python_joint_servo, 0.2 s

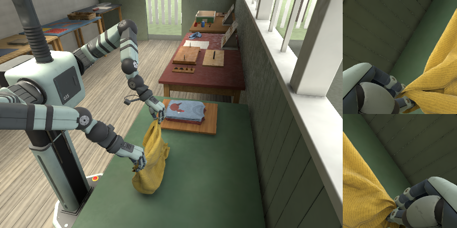R joints 133 50 37 120 35 20 -39, 522 -234 1015, 10 2 -99, 98 15 10, 0, tips 12 35 105, 18 49 106, 3 47 108, -10 38 103. L joints 123 15 55 110 46 20 -14, 525 27 1024, 9 -2 -100, -96 27 -9, 0, tips 15 -33 104, 18 -46 106, 3 -41 106, -10 -38 102. Torso joints 787. Base. Camera 765 -716 1610, -19 80 -58, 98 22 -2
right.servo_j([2.314, 0.869, 0.640, 2.087, 0.614, 0.354, -0.683])
right.gripper.move(0.000)
right.move_thumb(0.012, 0.035, 0.105)
right.move_index(0.018, 0.049, 0.106)
right.move_middle(0.003, 0.047, 0.108)
right.move_ring(-0.010, 0.038, 0.103)
left.servo_j([2.149, 0.263, 0.955, 1.926, 0.803, 0.350, -0.238])
left.gripper.move(0.000)
left.move_thumb(0.015, -0.033, 0.104)
left.move_index(0.018, -0.046, 0.106)
left.move_middle(0.003, -0.041, 0.106)
left.move_ring(-0.010, -0.038, 0.102)
torso.move(0.787)
base.move(0.000, 0.000, 0.000)

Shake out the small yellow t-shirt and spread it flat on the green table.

right.servo_j([2.281, 0.939, 0.583, 2.034, 0.551, 0.329, -0.802])
right.move_thumb(0.018, 0.074, 0.081)
right.move_index(0.016, 0.025, 0.094)
right.move_middle(0.004, 0.030, 0.098)
left.servo_j([2.078, 0.157, 0.957, 1.848, 0.790, 0.362, -0.215])
left.move_thumb(0.018, -0.069, 0.082)
left.move_index(0.015, -0.021, 0.093)
left.move_middle(0.005, -0.029, 0.099)
left.move_ring(-0.010, -0.039, 0.102)
